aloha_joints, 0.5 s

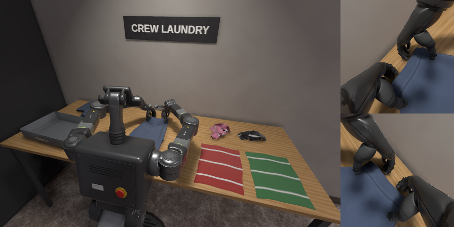R joints 100 12 -87 52 -99 55 -160, 719 -26 18, -6 8 -100, 92 40 -3, 73, tips 15 3 124, 21 90 125, 4 91 125, -13 91 122, -27 90 109. L joints 107 21 -102 59 94 -48 18, 713 84 19, -6 -8 -100, -92 40 3, 75, tips 15 -2 125, 21 -92 125, 4 -92 126, -12 -92 122, -27 -90 109. Torso joints 157. Base. Camera -373 -314 733, 85 18 -50, 22 -98 2
[1.860, 0.364, -1.775, 1.035, 1.634, -0.840, 0.320, 0.78, 0.015, -0.002, 0.125, 0.021, -0.092, 0.125, 0.004, -0.092, 0.126, -0.012, -0.092, 0.122, -0.027, -0.090, 0.109, 1.742, 0.218, -1.524, 0.910, -1.728, 0.963, -2.797, 0.76, 0.015, 0.003, 0.124, 0.021, 0.090, 0.125, 0.004, 0.091, 0.125, -0.013, 0.091, 0.122, -0.027, 0.090, 0.109, 0.157, 0.000, 0.000, 0.000]

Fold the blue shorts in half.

[1.843, 0.357, -1.774, 1.019, 1.630, -0.831, 0.312, 0.78, 0.015, -0.002, 0.125, 0.021, -0.092, 0.125, 0.004, -0.092, 0.126, -0.012, -0.092, 0.122, -0.028, -0.093, 0.107, 1.731, 0.211, -1.526, 0.895, -1.729, 0.952, -2.807, 0.76, 0.016, 0.003, 0.124, 0.021, 0.090, 0.125, 0.004, 0.091, 0.125, -0.013, 0.092, 0.122, -0.027, 0.093, 0.108, 0.156, 0.000, 0.000, 0.000]
